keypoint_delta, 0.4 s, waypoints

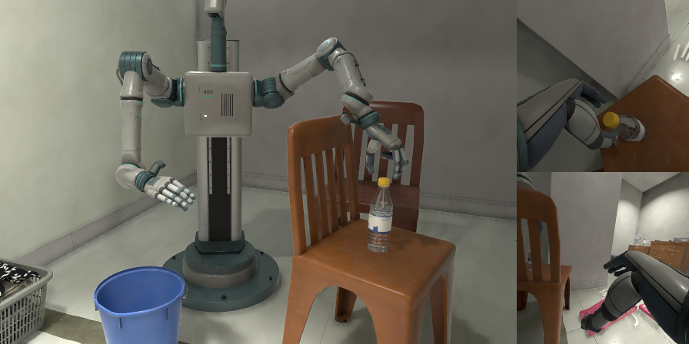R -201 403 1141, 75 65 -11, 35 -53 -77, 93, tips 15 -10 122, 21 103 119, 4 105 123, -13 105 119, -28 101 98. L 361 293 1123, 1 100 2, -80 -1 60, 56, tips 15 -12 122, 23 -83 123, 6 -83 123, -8 -31 78, -18 -33 71. Camera 960, 0 26 97, 100 -2 0

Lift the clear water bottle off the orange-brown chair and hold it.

R500500500 L509519499509501492489501508t500495500i500507500m500509500r499500500l500500501
